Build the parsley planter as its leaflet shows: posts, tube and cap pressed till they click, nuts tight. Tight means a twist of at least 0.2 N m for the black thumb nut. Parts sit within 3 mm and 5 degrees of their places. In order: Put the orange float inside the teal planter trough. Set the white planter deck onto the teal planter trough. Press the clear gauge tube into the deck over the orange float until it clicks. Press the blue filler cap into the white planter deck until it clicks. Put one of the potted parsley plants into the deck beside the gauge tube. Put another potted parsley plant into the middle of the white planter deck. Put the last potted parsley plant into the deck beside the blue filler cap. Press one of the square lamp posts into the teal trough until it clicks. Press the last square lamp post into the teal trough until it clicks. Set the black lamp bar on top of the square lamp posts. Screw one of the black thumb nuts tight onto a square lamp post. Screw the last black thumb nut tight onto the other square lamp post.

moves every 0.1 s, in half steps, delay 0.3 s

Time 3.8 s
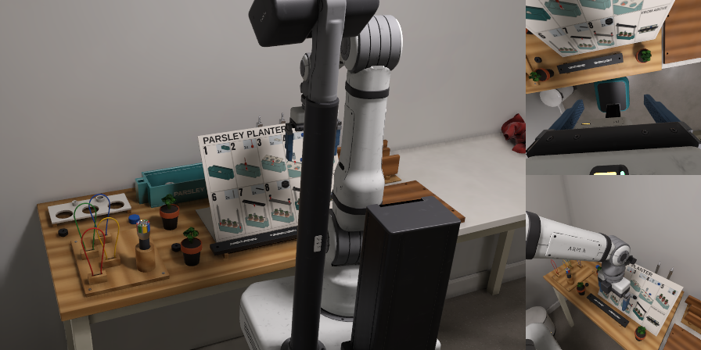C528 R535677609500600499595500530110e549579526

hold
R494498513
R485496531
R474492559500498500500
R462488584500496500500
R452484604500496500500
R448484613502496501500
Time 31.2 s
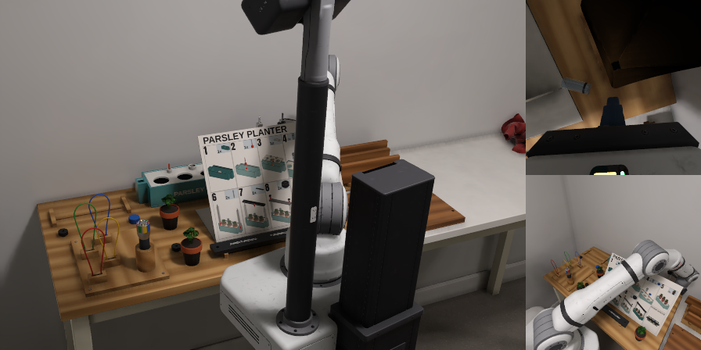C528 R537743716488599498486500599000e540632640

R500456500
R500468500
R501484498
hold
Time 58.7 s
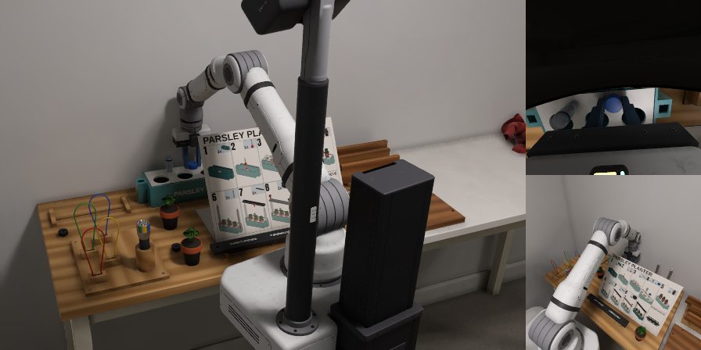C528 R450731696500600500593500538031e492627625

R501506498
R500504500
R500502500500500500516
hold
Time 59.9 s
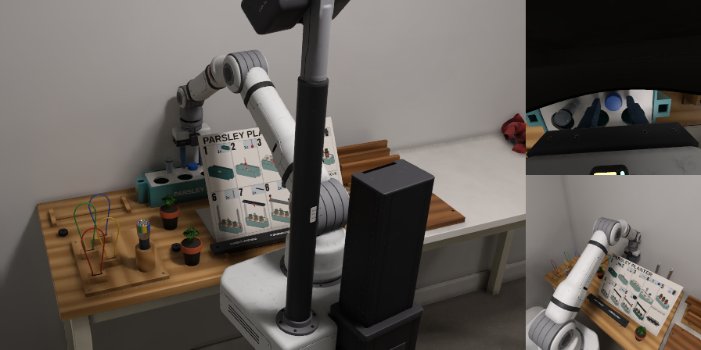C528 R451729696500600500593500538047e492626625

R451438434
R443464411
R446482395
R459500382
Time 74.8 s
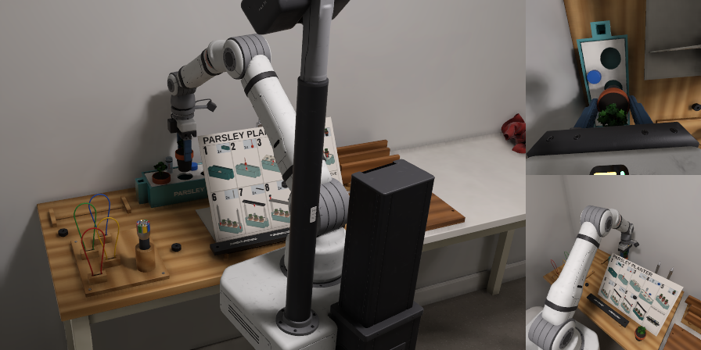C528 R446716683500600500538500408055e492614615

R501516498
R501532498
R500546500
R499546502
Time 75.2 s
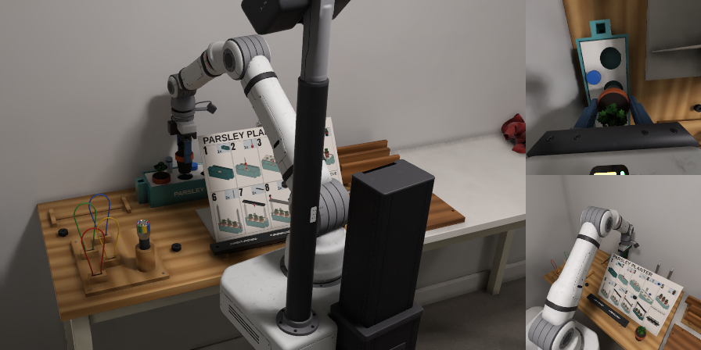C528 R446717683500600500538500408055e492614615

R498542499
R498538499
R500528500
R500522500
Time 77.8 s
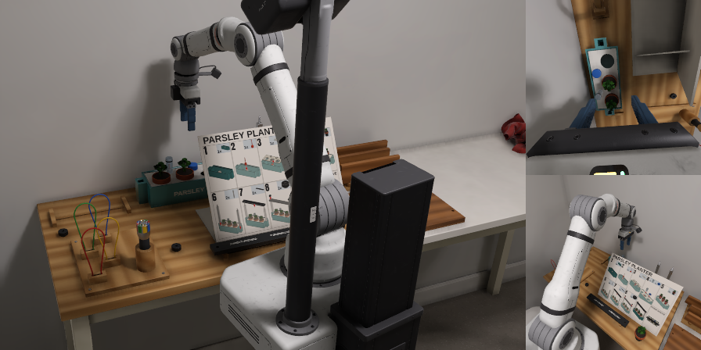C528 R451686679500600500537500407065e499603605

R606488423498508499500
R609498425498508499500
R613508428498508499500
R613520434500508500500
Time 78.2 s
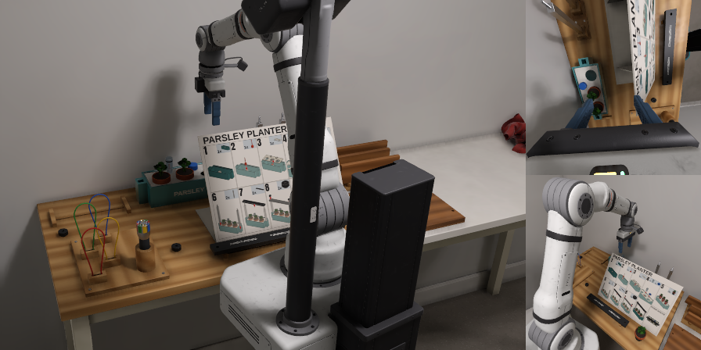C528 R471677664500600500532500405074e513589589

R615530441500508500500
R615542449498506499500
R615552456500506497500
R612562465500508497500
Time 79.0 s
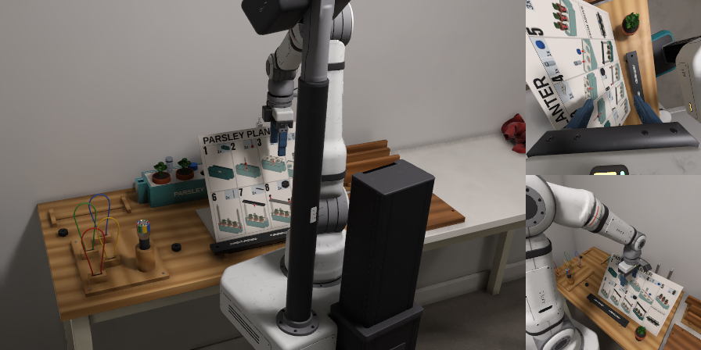C528 R518690642499600500521501402074e532580564

R608582482500506497500
R602580483501506498500
R594572486501506498500
R577558487
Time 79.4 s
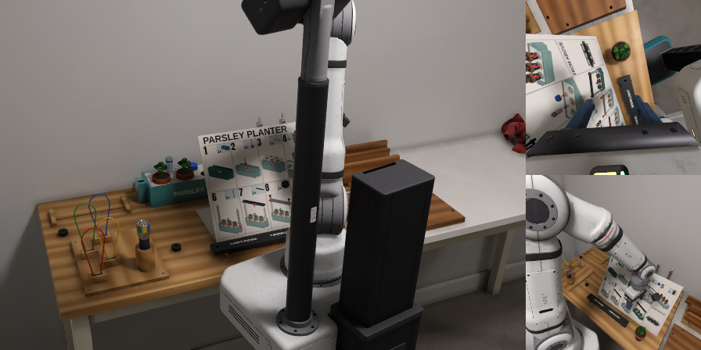C528 R539706638499600500517500401074e535581570

R555542492500502497500
R532526493
hold
hold
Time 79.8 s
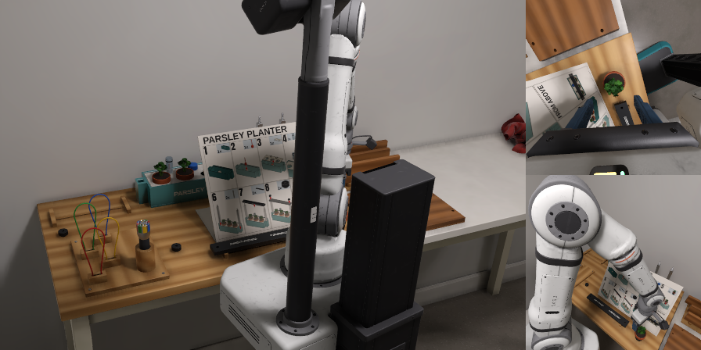C528 R557719635499600500514500401074e542584581

hold
hold
R500520503
R502542504
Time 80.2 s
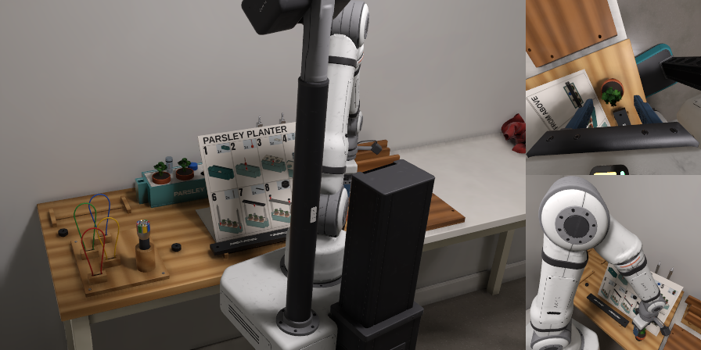C528 R559722634500600500513500401074e544585584

R502558504
R502560504
R500554500
R500542500
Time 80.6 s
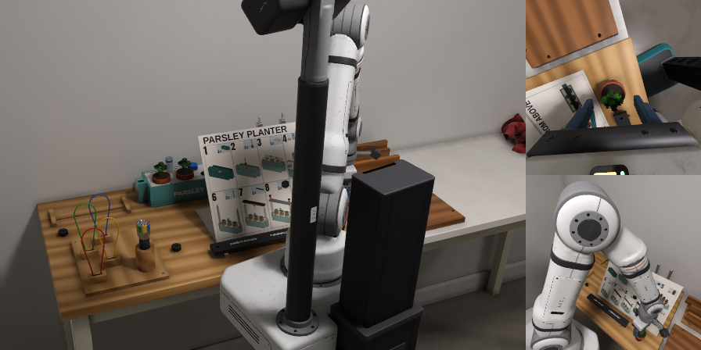C528 R560727635500600500513500401074e546587589

R500524500
hold
hold
R500498500500500500460
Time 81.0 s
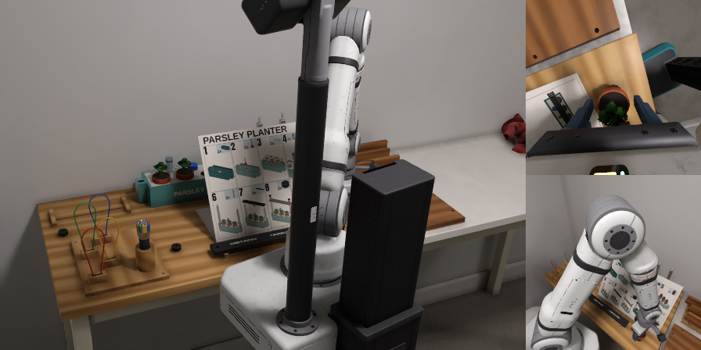C528 R560738635500600500513500401074e549592599

R500500500500500500460
R500500500500500500460
R500500500500500500460
R500500500500500500460
R500500500500500500490
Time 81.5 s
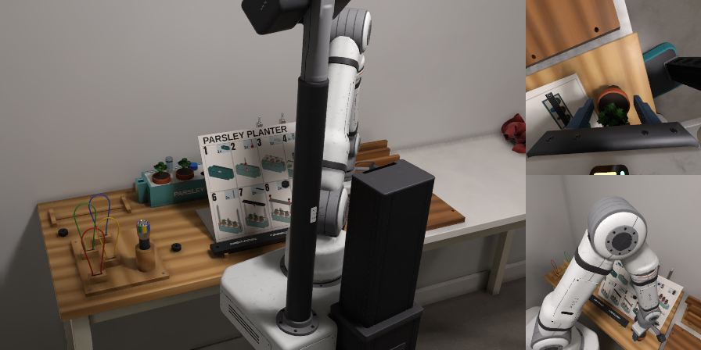C528 R560738635500600500513500401068e549593600

R500500500500500500490
R500500500500500500490
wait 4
R500478500
R500452500
R498420499
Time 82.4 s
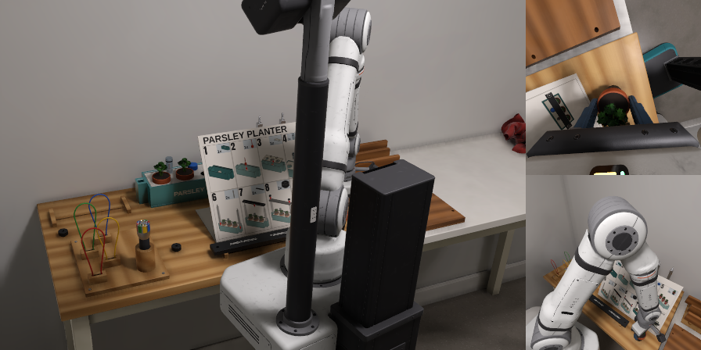C528 R560738635500600500513500401055e549593600

R498396499
R500378500
R496370502
R482372508
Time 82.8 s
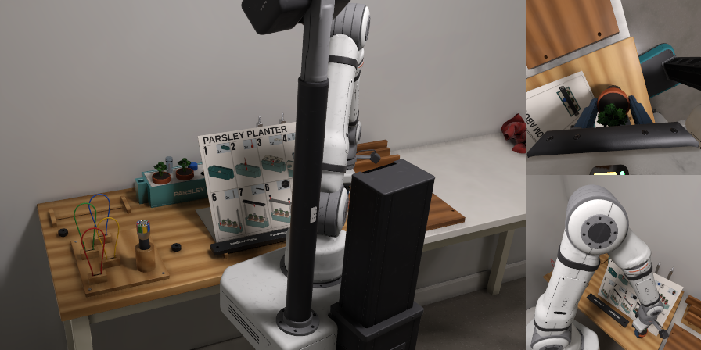C528 R560726635500600500513500401055e547588592

R465378520
R443390532
R425404544499500502500
R410422552
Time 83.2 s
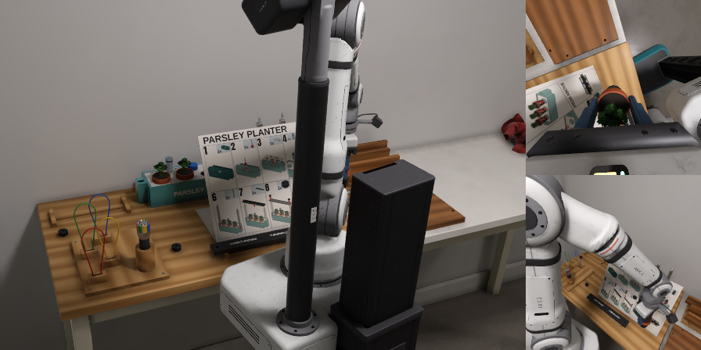C528 R557700636500600501513501401055e540581569

R401434560
R397442561
R394446562
R393448563
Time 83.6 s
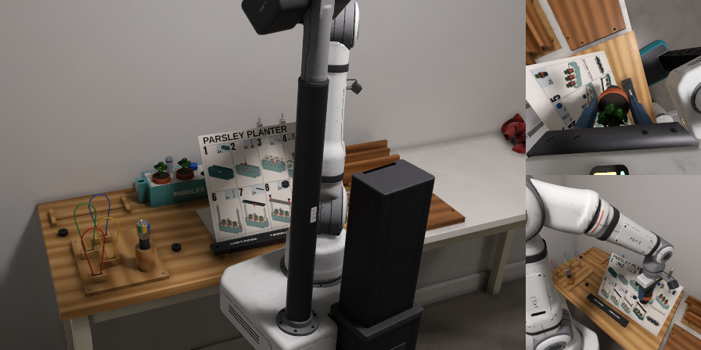C528 R541681645501600500513500401055e536580562

R393450563
R391458565
R388466565
R386480568
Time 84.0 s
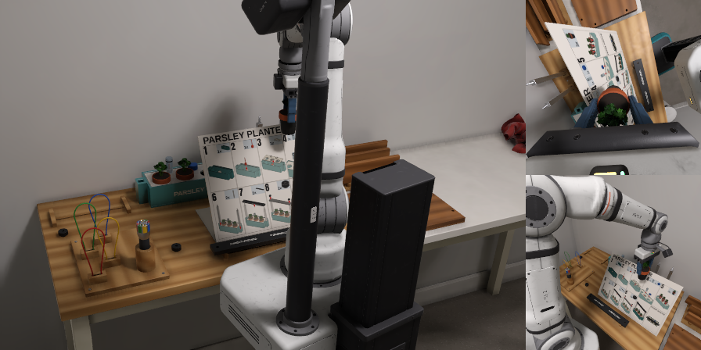C528 R520669658501600500513500401055e533581569

R384494566
R387514566
R390534566
R397558561500502503500
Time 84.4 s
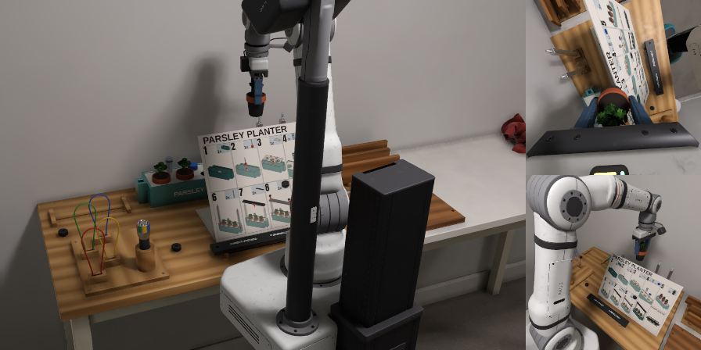C528 R496663671501600500513500401055e526584582

R408578555
R428600543502500501500
R446614532
R465626522
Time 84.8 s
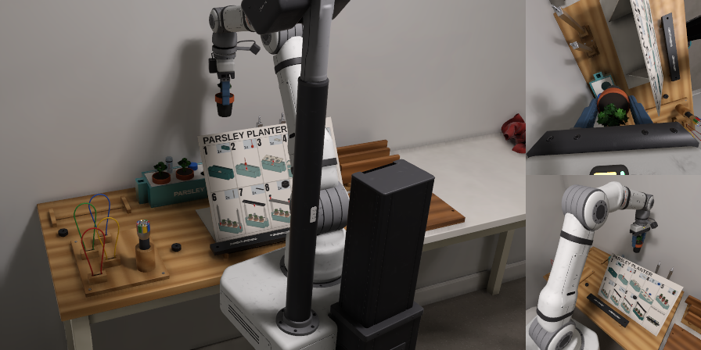C528 R474671684500600499513499401055e514593599

R480630514
R492624506
R499610502
R501582498
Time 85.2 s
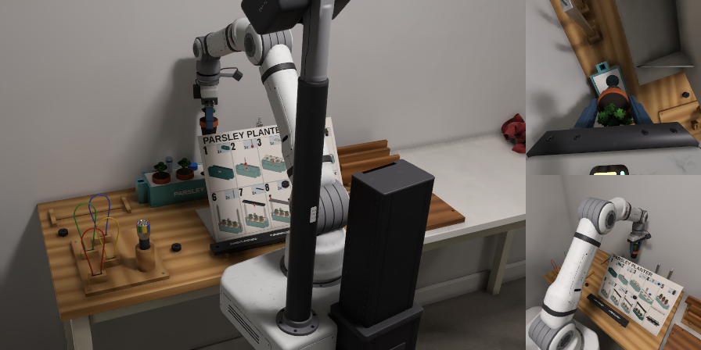C528 R464695690500600500513500401055e505604610

R501552498
R500524500
hold
hold
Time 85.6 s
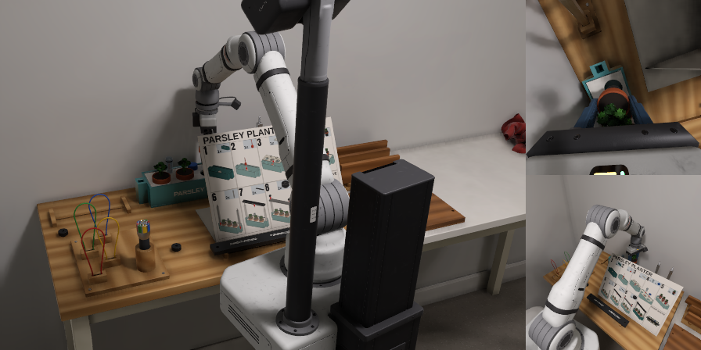C528 R463715690500600500513500401055e501611617

hold
R500514500
R498532499
R498546499
R500546500
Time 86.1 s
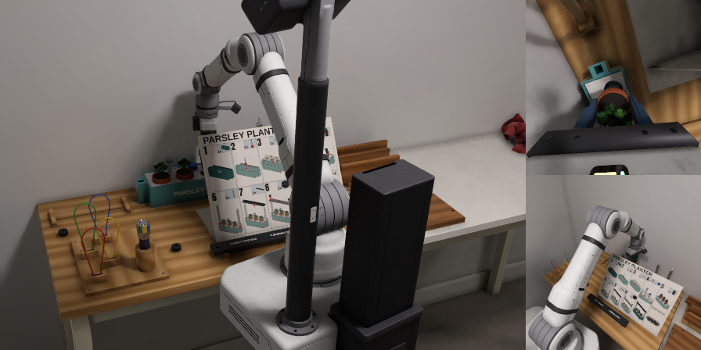C528 R463717690500600500513500401055e501612618

R500542500
R500538500
R500530500
R501522498
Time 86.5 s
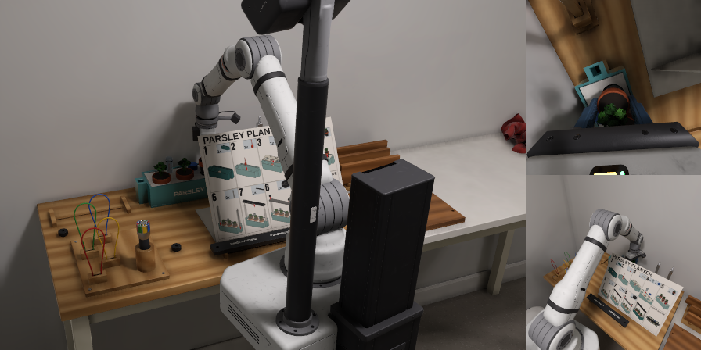C528 R463727690500600500513500401055e499616620

R500510500
hold
hold
R500504500500500500510
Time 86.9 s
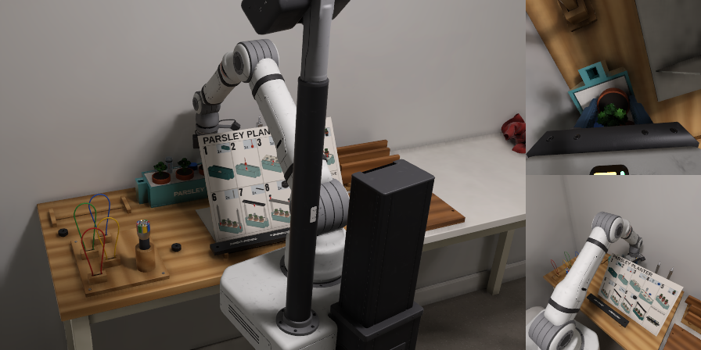C528 R463732690500600500513500401055e498619623

hold
hold
hold
R501492496
R501472496
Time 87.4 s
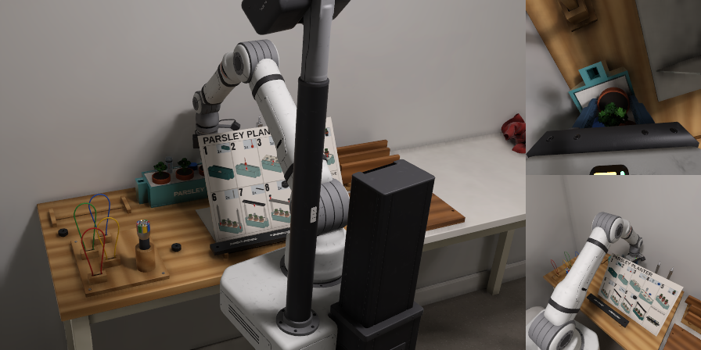C528 R463732691500600500513500401063e498619623

R501440498
R504410501
R516392506500498500473
R532384515500494500500
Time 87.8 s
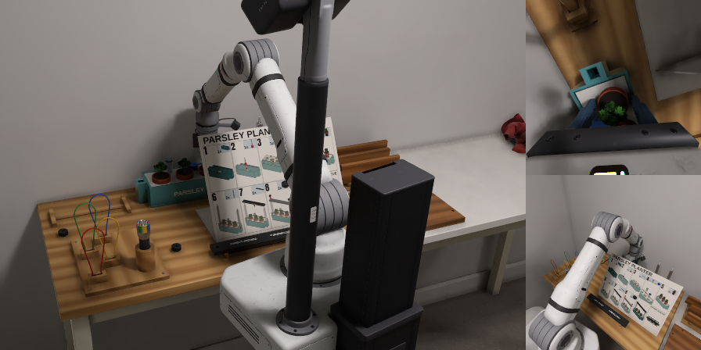C528 R463730690500600500513500401065e498618622

R553390525500490500500
R573404534500486500500
R591422542500484500500
R601438548500482500500
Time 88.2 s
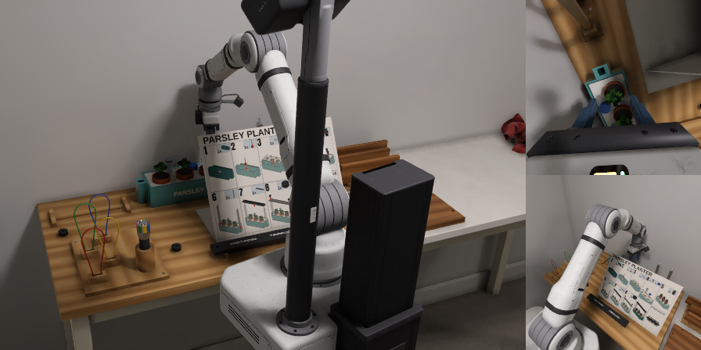C528 R466709692500600500515500401055e503609616

R601456548498480499500
R595474546500482497500
R581490538501486498500
R559498527500490500500
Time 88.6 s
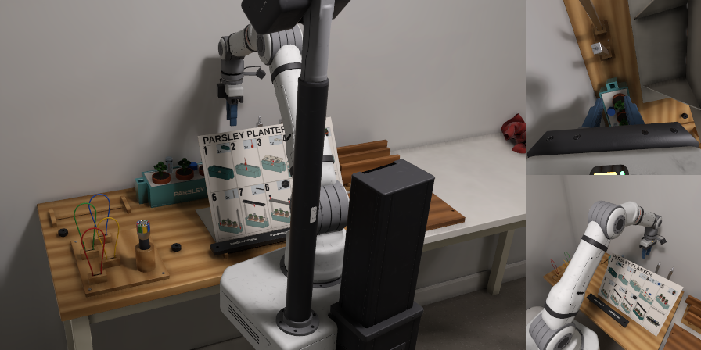C528 R484692700499600500526501403038e513605616

R534500513500494500500
R512500505
R502500501
hold
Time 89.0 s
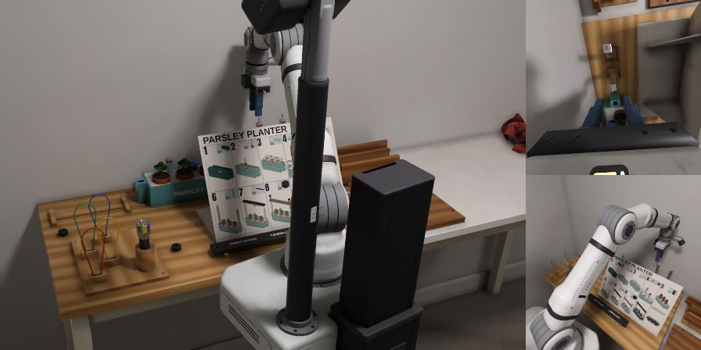C528 R501688708499600500536500407038e520607620

hold
hold
R503520500
R504542501
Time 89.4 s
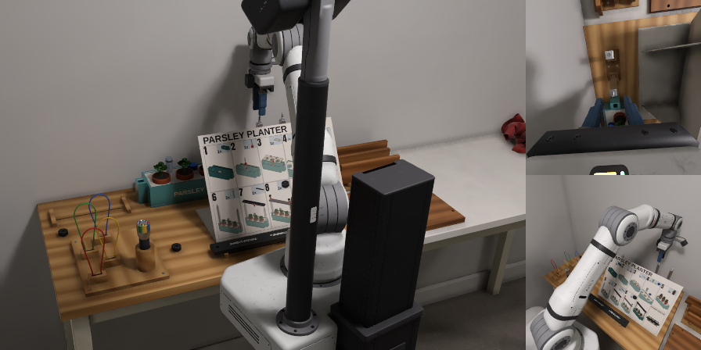C528 R502689709500600500537500407038e521607620

R504558501
R502560501
R501554498
R500544500
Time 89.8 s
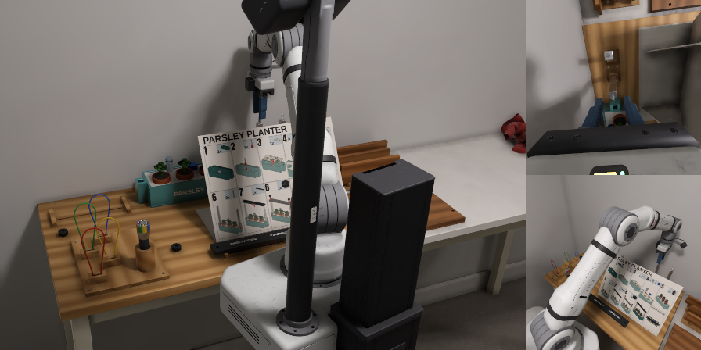C528 R503693709500600500537500407038e521608621

R500524500
hold
hold
R500498500500500500462
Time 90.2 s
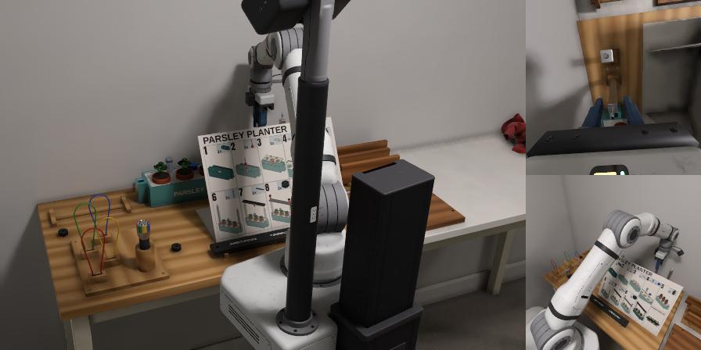C528 R503704709500600500537500407038e520611624

R500500500
hold
hold
hold
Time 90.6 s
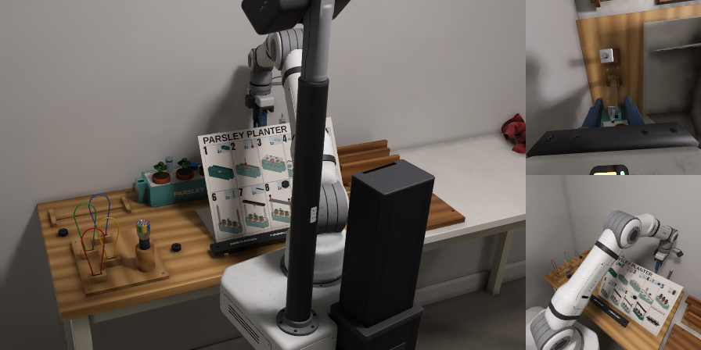C528 R503705709500600500537500407035e520611624

hold
hold
hold
R500482500
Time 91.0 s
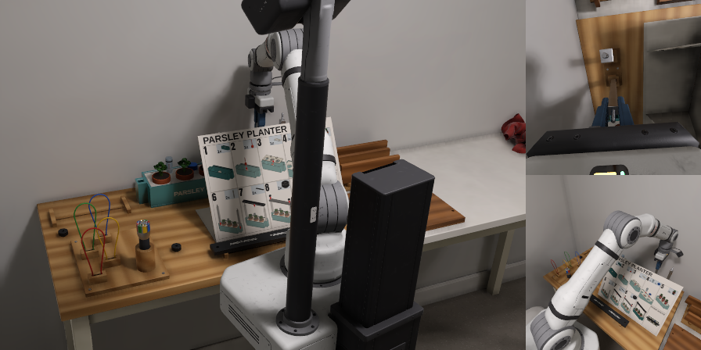C528 R503705709500600500537500407015e520611624

R500462500
R498434499
R494418495
R478418489
R458430482
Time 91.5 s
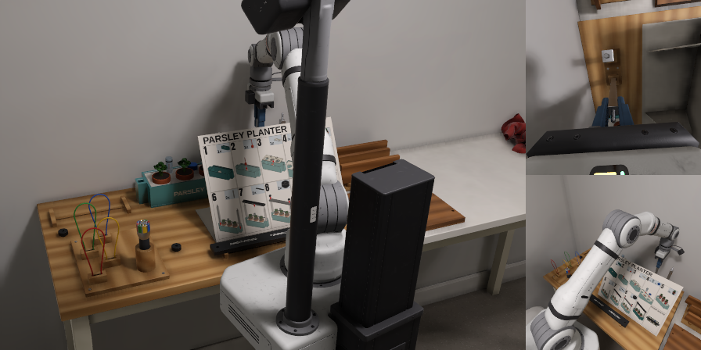C528 R503700709500600500537500407015e520611623

R430456474500498500500
R411480468
R410500467
R420506470
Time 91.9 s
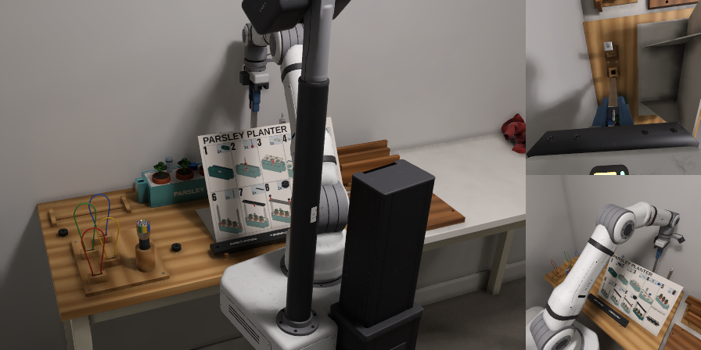C528 R496684707500600500537500407015e519606619

R443506477
R463504484
R482502493
hold
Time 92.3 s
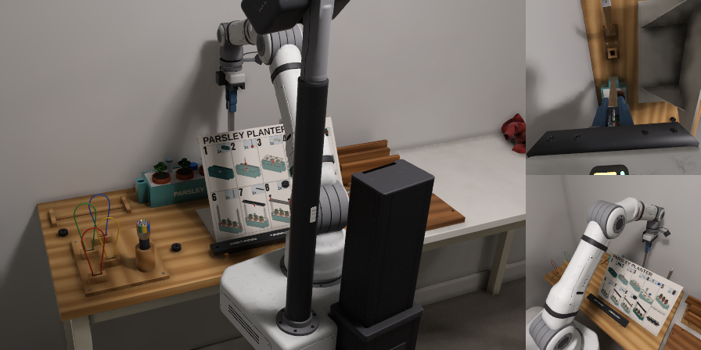C528 R479684700500600500538500407015e512605615

hold
hold
R502510501
R502520501
R502526501
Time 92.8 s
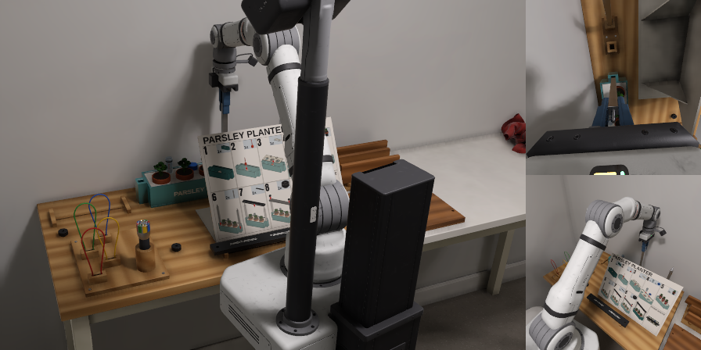C528 R476685699500600500538500407015e510605614

R502522501
R500520500
R500516500
hold
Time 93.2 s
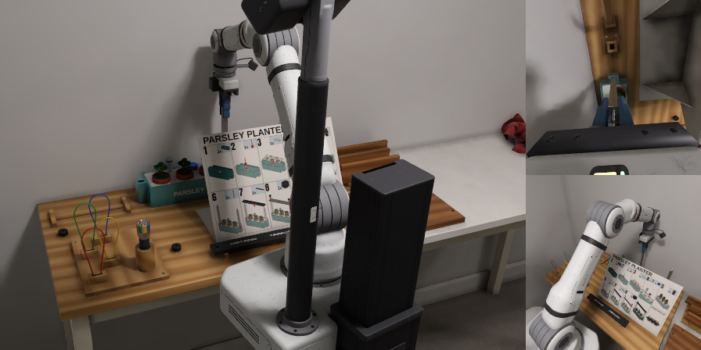C528 R476689699500600500538500407015e509606615

R501502498
hold
hold
R500514500
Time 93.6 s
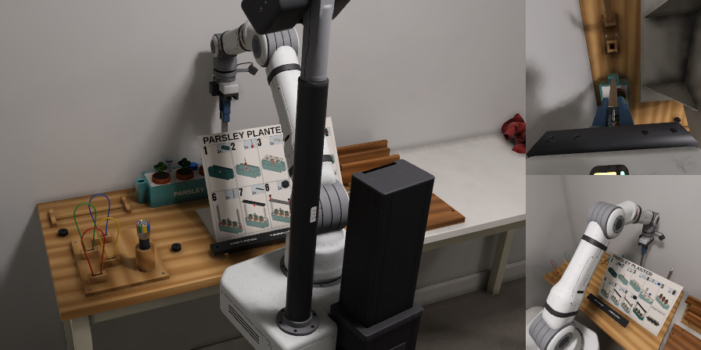C528 R476692699500600500538500407015e509606616

R500530500
R500538500
R500532500
R500526500
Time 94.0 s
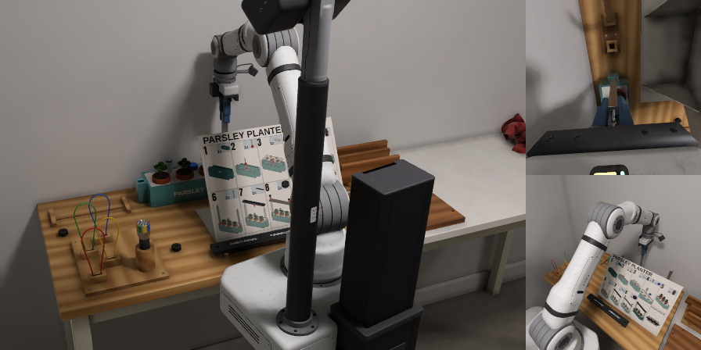C528 R476694699500600500538501407015e509607616

R500524500
R500522500
R500526500
R500528500
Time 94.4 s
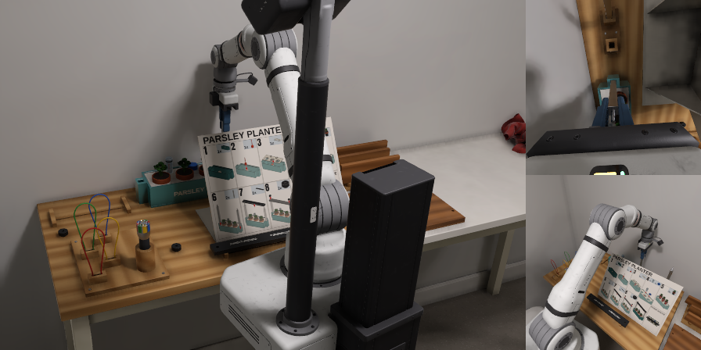C528 R476700699500600500538500407015e508608618

hold
hold
R502516501
R501508498498498499500
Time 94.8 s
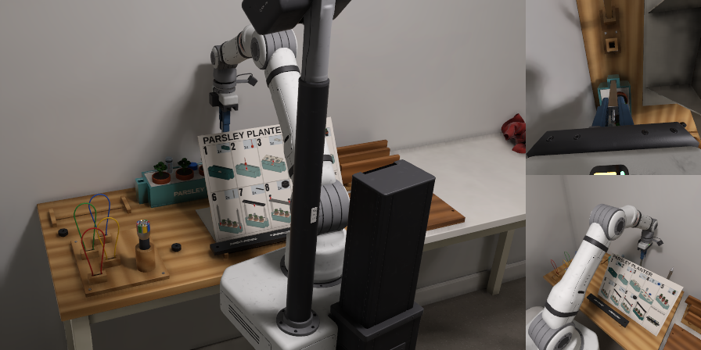C528 R476700699500600501538501407015e508609618

R501500498
R501492498
R503490497
hold
hold
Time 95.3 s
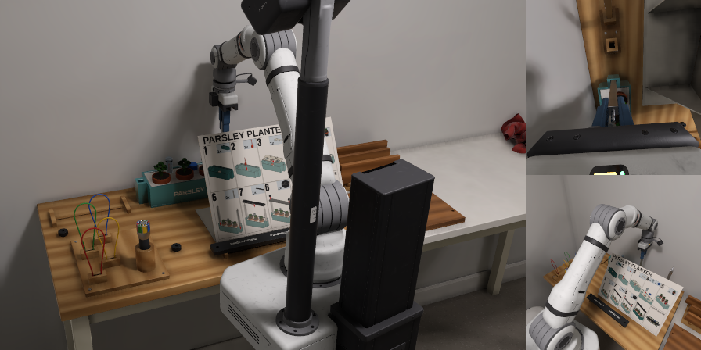C528 R476700699500600500538500407015e508609618

hold
R500494500
R501498498
hold
R501500498502498501521
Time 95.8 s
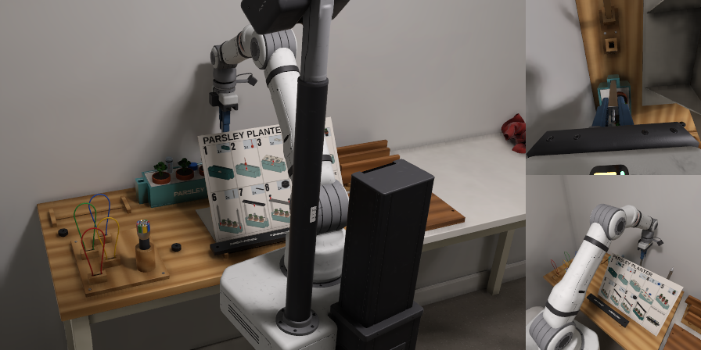C528 R476700699500600500538500407015e508609618

hold
hold
hold
R500500500500500500500
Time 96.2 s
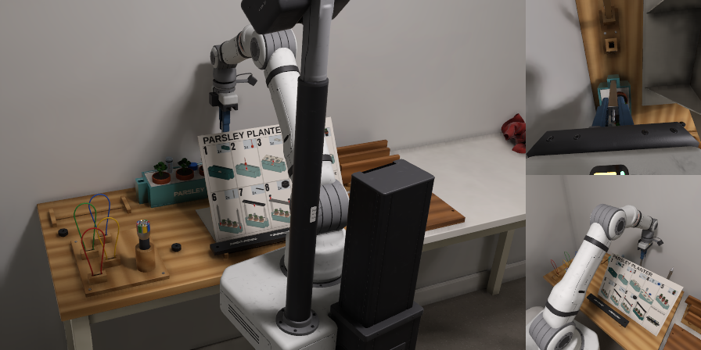C528 R476700699500600500538500407015e508609618

hold
R500496500
R500478500
R500454500
